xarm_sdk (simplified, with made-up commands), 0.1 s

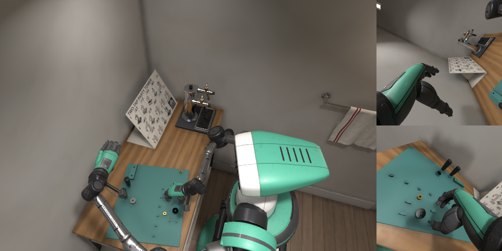R 379 -8 843, 1 0 -100, 100 0 1, 43, tips 15 18 124, 24 76 125, 6 76 125, -10 41 66, -21 39 60. L 642 29 1161, 42 -50 -76, 14 86 -49, 96, tips 15 12 123, 21 -106 124, 4 -106 125, -13 -107 122, -28 -104 102. Base. Camera 169 502 2084, 18 -62 -76, -95 -30 2
right.set_servo_cartesian([378.6, -8.4, 842.7, 179.6, 0.3, 89.8])
right.set_gripper_position(383)
right.move_thumb(15.2, 17.7, 124.3)
right.move_index(23.5, 76.1, 125.1)
right.move_middle(6.1, 75.8, 125.2)
right.move_ring(-9.8, 40.6, 66.4)
right.move_little(-21.2, 39.1, 60.0)
left.set_servo_cartesian([641.9, 28.8, 1161.4, -147.0, 25.4, -173.7])
left.set_gripper_position(850)
left.move_thumb(15.0, 12.0, 123.1)
left.move_index(21.1, -105.7, 124.2)
left.move_middle(4.0, -106.2, 125.3)
left.move_ring(-12.5, -106.9, 121.5)
left.move_little(-28.1, -104.4, 102.2)
base.move(0.0, 0.0, 0.0)

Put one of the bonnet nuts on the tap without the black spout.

right.set_servo_cartesian([363.0, 18.0, 835.1, 179.7, 0.3, 89.8])
right.set_gripper_position(384)
right.move_thumb(15.4, 17.6, 124.3)
right.move_index(23.5, 76.2, 125.0)
right.move_middle(6.9, 75.5, 125.3)
right.move_ring(-10.4, 40.4, 66.3)
right.move_little(-21.0, 39.1, 60.2)
left.set_servo_cartesian([642.0, 28.7, 1161.2, -147.0, 25.4, -173.7])
base.move(0.0, -0.1, 0.0)
